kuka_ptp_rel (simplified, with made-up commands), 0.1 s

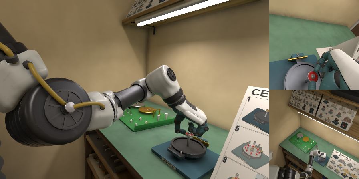R joints 18 24 77 -10 -76 75, 495 -498 80, 14 4 -99, 26 -97 0, 12, tips 17 27 107, 18 64 109, 6 44 68, -10 41 60, -21 40 54. Torso joints 426. Base. Camera -13 -530 323, 88 43 -19, 44 -90 4

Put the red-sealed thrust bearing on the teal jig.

PTP_REL {A1 -0.03, A2 -0.08, A3 -0.38, A4 -0.10, A5 0.39, A6 0.11}
GRIP(0.0)
